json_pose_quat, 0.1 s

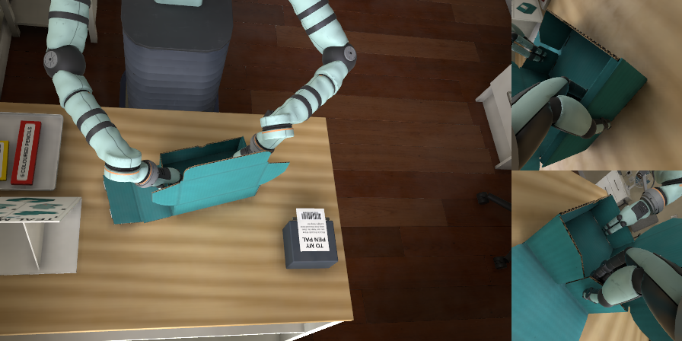R 595 -22 46, 18 10 -98, -25 97 5, 2, tips 13 31 105, 19 46 105, 5 46 106. L 520 187 25, 8 29 -95, -22 94 27, 4, tips 13 -30 104, 18 -46 105, 5 -47 103. Base. Camera 1066 -64 1221, -40 21 -89, 7 98 19
{"right": {"position": [0.595, -0.022, 0.046], "rotation": [0.098, -0.123, 0.987, 0.038], "gripper": 0.002, "thumb": [0.013, 0.031, 0.105], "index": [0.019, 0.046, 0.105], "middle": [0.005, 0.046, 0.106]}, "left": {"position": [0.520, 0.187, 0.025], "rotation": [0.055, -0.106, 0.983, 0.142], "gripper": 0.004, "thumb": [0.013, -0.030, 0.104], "index": [0.018, -0.046, 0.105], "middle": [0.005, -0.047, 0.103]}, "base": [0.000, 0.000, 0.000]}

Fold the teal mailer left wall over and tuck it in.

{"right": {"position": [0.595, -0.022, 0.048], "rotation": [0.097, -0.123, 0.987, 0.038], "gripper": 0.016, "thumb": [0.013, 0.023, 0.105], "index": [0.019, 0.055, 0.105], "middle": [0.004, 0.055, 0.106]}, "left": {"position": [0.520, 0.187, 0.020], "rotation": [0.052, -0.106, 0.980, 0.158], "gripper": 0.000, "thumb": [0.016, -0.055, 0.093], "index": [0.017, -0.033, 0.098], "middle": [0.004, -0.036, 0.098]}}
